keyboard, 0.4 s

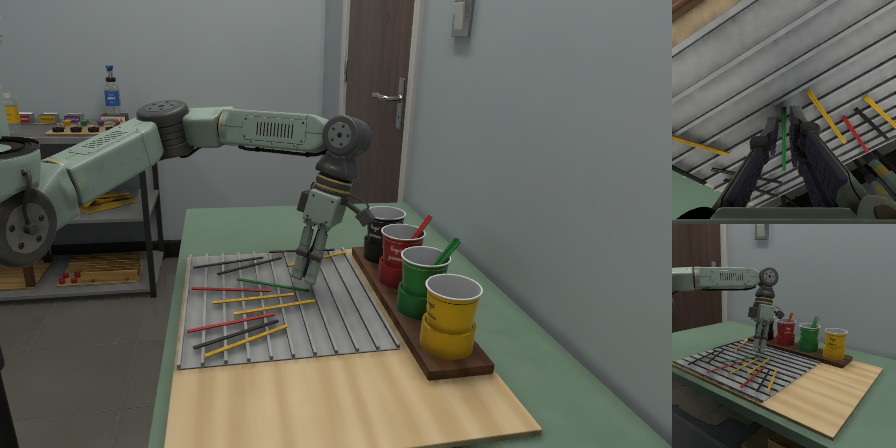R -35 397 833, -25 96 -15, -26 -21 -94, 13. Base. Camera 455, 1 35 94, 100 -4 0

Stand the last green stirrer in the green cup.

> a3 f13 s3
